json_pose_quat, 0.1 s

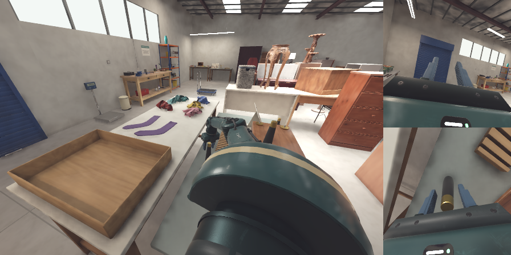R 334 -761 149, 10 -7 -99, -61 -80 0, 52. L 521 260 695, 89 -9 46, -10 -100 0, 42. Base. Head -60 29. Camera 75 -79 696, 44 -76 -48, -87 -50 0
{"right": {"position": [0.334, -0.761, 0.149], "rotation": [0.018, 0.946, -0.320, 0.059], "gripper": 0.052}, "left": {"position": [0.521, 0.260, 0.695], "rotation": [0.040, 0.521, -0.027, 0.852], "gripper": 0.042}, "base": [0.000, 0.000, 0.000], "head": [-1.047, 0.499]}

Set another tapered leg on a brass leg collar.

{"right": {"position": [0.333, -0.761, 0.150], "gripper": 0.012}, "head": [-1.044, 0.499]}
